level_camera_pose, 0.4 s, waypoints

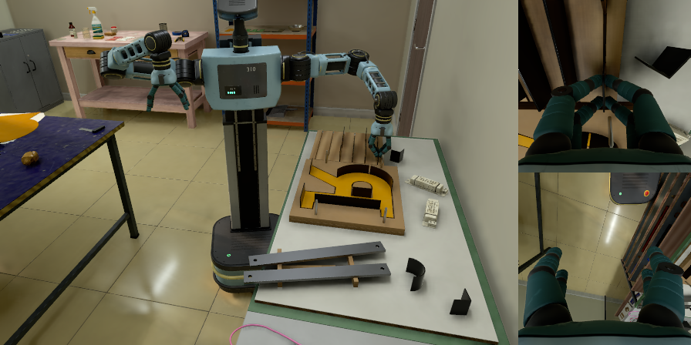R -339 468 1300, 0 100 0, 100 0 6, 112, tips 19 -66 131, 19 66 131, -19 66 131, -19 -66 131. L 463 726 1392, 0 100 0, 97 0 -25, 0, tips 18 5 131, 19 -8 130, -19 -8 132, -19 6 132. Base. Camera 794, -2 50 86, 100 3 0
R415617575500600500600500506112t500500500i500500500m500500500r500500500 L616682598500600500597500475000t500500500i500500500m500500500r500500500 B500500500

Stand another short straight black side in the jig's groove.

L616673598500600500597500475000t500487494i500517491m500522488r500479488
